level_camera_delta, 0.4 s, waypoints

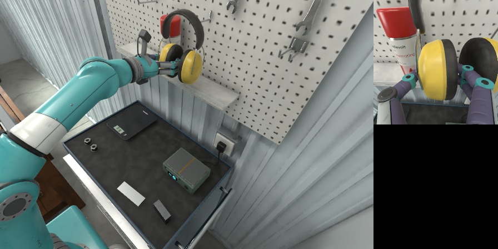R -39 285 531, 58 21 78, 80 -1 -60, 45, tips 0 -30 122, 10 30 123, -10 30 123. Camera 770, 4 72 69, 100 -6 0

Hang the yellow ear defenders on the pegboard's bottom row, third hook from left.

R515500515500500499485t500522494i500483496m500484496
